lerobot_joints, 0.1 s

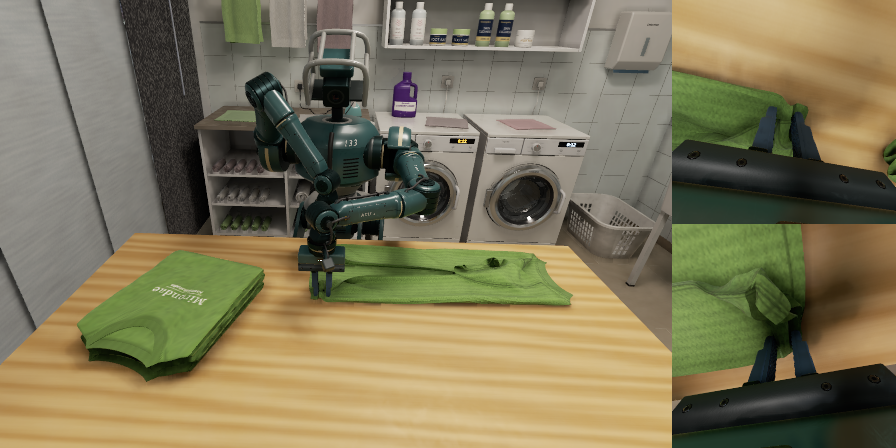R joints 138 -9 -134 111 -40 39 67, 331 25 16, 1 0 -100, 14 -99 0, 20. L joints 86 14 -86 69 85 -92 -118, 547 56 17, 0 0 -100, 14 -99 0, 20. Torso joints 257. Base. Camera 1320 216 621, -87 -14 -46, -17 99 2
{"right_j1.pos": 137.7, "right_j2.pos": -9.3, "right_j3.pos": -133.9, "right_j4.pos": 110.9, "right_j5.pos": -40.2, "right_j6.pos": 39.1, "right_j7.pos": 66.7, "right_grip.pos": 18, "left_j1.pos": 86.5, "left_j2.pos": 14.3, "left_j3.pos": -85.6, "left_j4.pos": 68.6, "left_j5.pos": 85.4, "left_j6.pos": -92.2, "left_j7.pos": -118.1, "left_grip.pos": 18, "t1.pos": 257.2, "forward.pos": 0.0, "left.pos": 0.0, "turn_left.pos": 0.0}

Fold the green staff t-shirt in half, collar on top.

{"right_j1.pos": 136.8, "right_j2.pos": -9.8, "right_j3.pos": -133.7, "right_j4.pos": 109.9, "right_j5.pos": -39.8, "right_j6.pos": 39.8, "right_j7.pos": 66.4, "right_grip.pos": 13, "left_j1.pos": 86.1, "left_j2.pos": 14.9, "left_j3.pos": -85.7, "left_j4.pos": 69.2, "left_j5.pos": 85.1, "left_j6.pos": -91.9, "left_j7.pos": -118.1, "left_grip.pos": 13, "t1.pos": 256.7, "forward.pos": 0.0, "left.pos": 0.0, "turn_left.pos": 0.0}
